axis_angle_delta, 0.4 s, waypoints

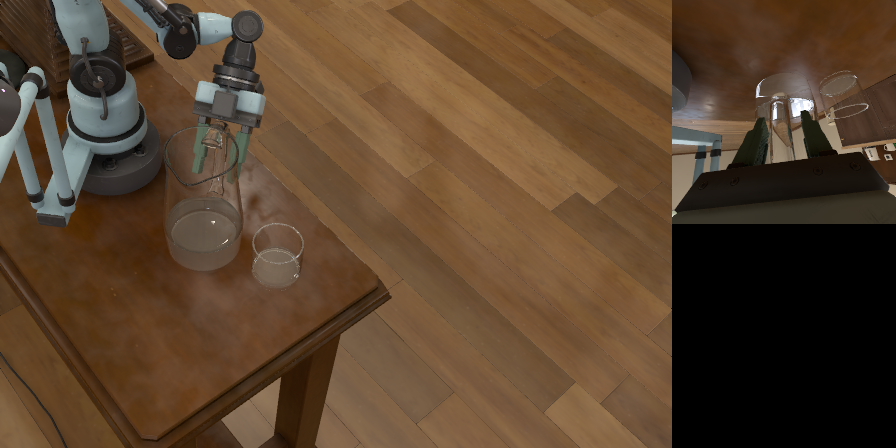R 188 -86 106, -9 -69 -72, 99 -13 0, 46. Camera 323 -858 947, 5 64 -77, 99 6 12

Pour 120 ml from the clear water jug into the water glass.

position: 0.0 0.1 0.0; gripper: 0.0
